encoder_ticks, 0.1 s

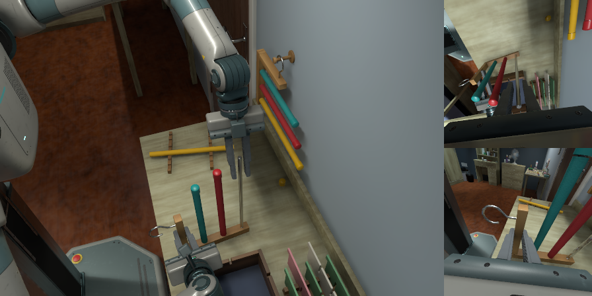R joints 2 43 -19 101 -76 75 -85, 410 -193 113, -9 89 -45, 99 10 0, 19. L joints 102 -1 -115 83 -68 51 -20, 589 -170 290, -2 -29 -96, 100 -8 0, 24. Torso joints 854. Base. Camera 428 -739 1029, 14 66 -74, 96 -27 -6
2068,2540,1830,3201,1187,2897,1075,19,3206,2042,735,2990,1279,2625,1816,24,854,0,0,2048

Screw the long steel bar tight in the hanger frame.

2069,2540,1830,3201,1185,2896,1076,0,3253,1964,719,2922,1317,2745,1857,24,854,0,0,2048
